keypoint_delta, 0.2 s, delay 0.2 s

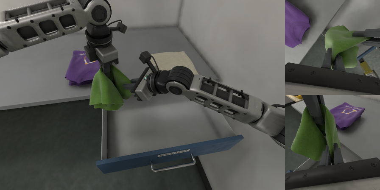R -54 355 361, -73 52 45, 45 -14 88, 9. L -129 310 377, -10 99 10, 60 14 -79, 8. Base. Head 0 49. Camera 1302, 0 75 66, 100 0 0

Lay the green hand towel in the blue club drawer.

R512482516512517497503513491 L513501495491497527502495518 B500500500 E499499
